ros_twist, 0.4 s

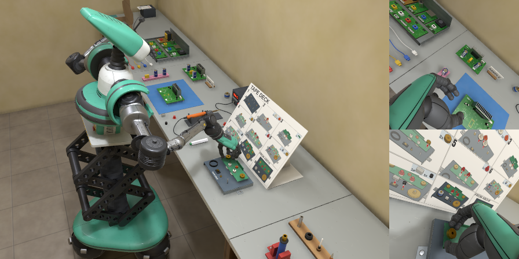R 436 -384 50, -1 -1 -100, 92 -40 -1, 28, tips 15 25 124, 24 67 125, 6 69 125, -10 40 62, -22 41 55. L 363 424 199, 33 -72 -61, -53 -67 51, 32, tips 15 -24 124, 24 -70 125, 6 -70 125, -10 -40 66, -21 -39 60. Base. Camera -210 -1427 1096, 34 73 -60, 91 -41 2

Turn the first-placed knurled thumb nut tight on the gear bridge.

right_twist: {linear: {x: -0.001, y: -0.001, z: -0.006}, angular: {x: 0.02, y: 0.01, z: 1.66}}
right_gripper: {position: 0.028}
right_thumb: {thumb_x: 0.000, thumb_y: 0.000, thumb_z: 0.000}
right_index: {index_x: 0.000, index_y: 0.000, index_z: 0.000}
right_middle: {middle_x: 0.000, middle_y: 0.000, middle_z: 0.000}
right_ring: {ring_x: 0.000, ring_y: 0.000, ring_z: 0.003}
right_little: {little_x: 0.003, little_y: -0.004, little_z: 0.008}
left_twist: {linear: {x: 0.000, y: 0.000, z: 0.000}, angular: {x: 0.00, y: 0.00, z: 0.00}}
left_gripper: {position: 0.032}
left_thumb: {thumb_x: 0.000, thumb_y: 0.000, thumb_z: 0.000}
left_index: {index_x: 0.000, index_y: 0.000, index_z: 0.000}
left_middle: {middle_x: 0.000, middle_y: 0.000, middle_z: 0.000}
left_ring: {ring_x: 0.000, ring_y: 0.000, ring_z: 0.000}
left_little: {little_x: 0.000, little_y: 0.000, little_z: 0.000}
cmd_vel: {linear: {x: 0.000, y: 0.000}, angular: {z: 0.000}}
